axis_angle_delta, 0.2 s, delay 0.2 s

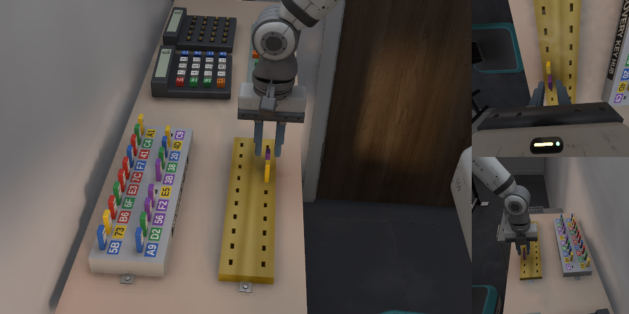R 518 -32 31, 0 0 -100, 100 5 0, 23. Camera 498 773 636, 8 -78 -62, -99 -12 3

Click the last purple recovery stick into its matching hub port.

position: 0.0 0.0 -1.8; rotation: -0.03 -0.97 -0.22 0.2
